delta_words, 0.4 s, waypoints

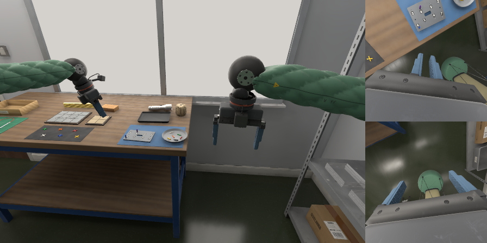R 160 321 465, 0 100 0, 98 0 -19, 110. L -361 360 745, 28 95 10, 68 -13 -73, 18. Camera 551, 0 47 88, 100 0 0

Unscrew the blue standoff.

R left 1 away 1 tipaway 0 L right 63 down 115 away 72 tipaway 13 cw 21 tipright 8
